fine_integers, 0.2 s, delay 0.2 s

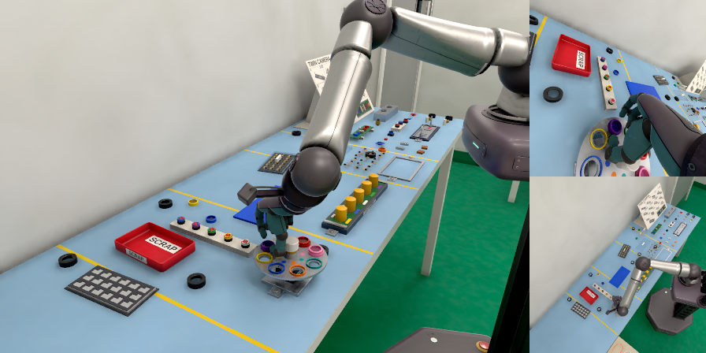R 547 270 56, 6 0 -100, 56 -83 4, 23, tips 18 20 108, 17 72 108, 6 44 66, -10 42 58, -22 40 52. Base. Camera 420 962 517, 18 -90 -41, -98 -19 0
54730,26981,5630,29831,9141,868,2313,1784,2014,10780,1657,7239,10779,632,4414,6612,-977,4170,5761,-2186,4038,5217,0,0,0

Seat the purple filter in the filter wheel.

54667,27051,6528,29822,9177,905,2608,1584,1614,10580,1648,7213,10762,632,4314,7312,-975,4153,6350,-2066,3880,5828,-1,1,1
